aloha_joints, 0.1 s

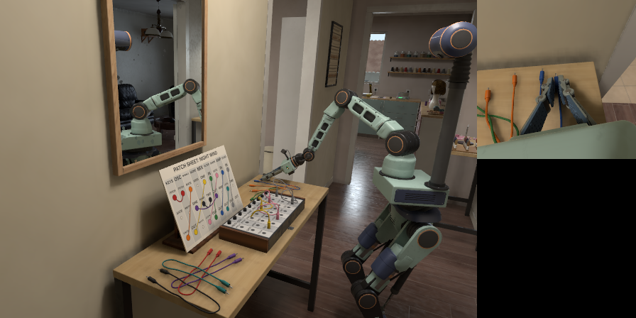R joints 51 59 15 103 141 33 2, 619 -334 821, 81 -12 -57, -14 -99 1, 11. Torso joints 360. Base. Camera 622 1502 1450, 8 -96 -28, -99 -9 3
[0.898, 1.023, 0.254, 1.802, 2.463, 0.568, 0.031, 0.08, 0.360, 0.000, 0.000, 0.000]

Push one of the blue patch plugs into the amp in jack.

[0.899, 1.001, 0.255, 1.817, 2.463, 0.562, 0.035, 0.00, 0.360, 0.000, 0.000, 0.000]
